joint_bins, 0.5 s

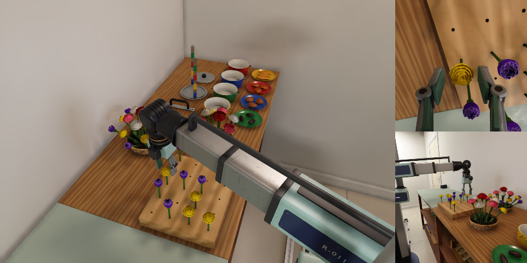R joints -69 94 119 119 -6 -93 -100, 326 643 81, 10 -2 -99, -21 -98 0, 46. Torso joints 653. Camera -258 335 773, 73 25 -64, 33 -94 1

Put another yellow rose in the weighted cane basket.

128 126 128 128 128 130 128 122 128
